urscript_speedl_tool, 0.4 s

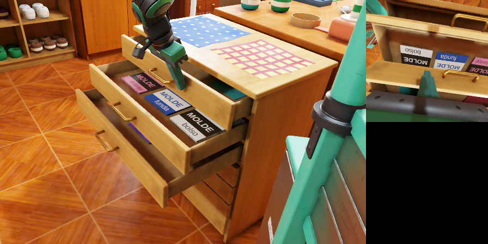R 17 443 842, 34 91 26, -61 0 80, 0. Camera 668, 3 57 82, 100 -5 0

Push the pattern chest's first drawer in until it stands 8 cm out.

speedl(in_tool([0.150, 0.003, -0.064, 0.00, 0.00, 0.00]), a=5)
rq_move(254)
